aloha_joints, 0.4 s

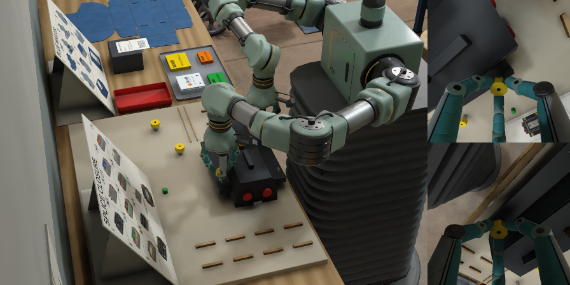R joints 109 11 -104 124 -105 85 -109, 337 3 112, 0 0 -100, 97 22 0, 24, tips 0 -19 146, 17 10 146, -18 10 146. L joints 99 34 -97 100 -116 104 115, 504 160 112, 0 0 -100, 13 99 0, 24, tips 0 20 146, 17 -10 145, -18 -10 146. Torso joints 316. Base. Camera 845 1470 1291, -19 -76 -62, -97 26 -2
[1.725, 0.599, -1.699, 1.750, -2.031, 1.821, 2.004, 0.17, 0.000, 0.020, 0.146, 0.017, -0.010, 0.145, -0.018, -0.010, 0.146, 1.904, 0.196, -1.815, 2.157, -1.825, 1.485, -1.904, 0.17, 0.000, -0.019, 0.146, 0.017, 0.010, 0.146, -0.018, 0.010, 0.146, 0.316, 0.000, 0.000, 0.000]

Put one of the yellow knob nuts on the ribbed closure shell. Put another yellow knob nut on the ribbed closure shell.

[1.651, 0.603, -1.603, 1.742, -2.123, 1.914, 2.757, 0.06, 0.000, 0.014, 0.143, 0.008, -0.006, 0.141, -0.008, -0.004, 0.141, 1.943, 0.177, -1.870, 2.153, -1.781, 1.404, -2.688, 0.06, 0.000, -0.012, 0.143, 0.007, 0.004, 0.141, -0.007, 0.004, 0.141, 0.316, 0.000, 0.000, 0.000]
